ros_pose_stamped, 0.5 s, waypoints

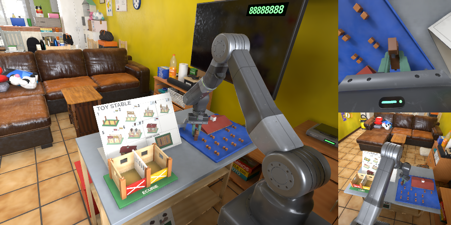R 606 -172 805, 0 0 -100, 54 84 0, 19. Base. Camera -46 508 1383, 73 -53 -44, -57 -82 6
pose: {position: {x: 0.6065, y: -0.1723, z: 0.8054}, orientation: {x: -0.282, y: -0.959, z: -0.002, w: 0.001}}
gripper: {position: 0.0191}
base: {forward: 0.0000, left: 0.0000, turn_left: 0.000}

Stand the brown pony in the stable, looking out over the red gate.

pose: {position: {x: 0.6037, y: -0.1614, z: 0.8482}, orientation: {x: -0.274, y: -0.962, z: -0.002, w: 0.001}}
gripper: {position: 0.0147}
base: {forward: -0.0001, left: -0.0001, turn_left: 0.000}
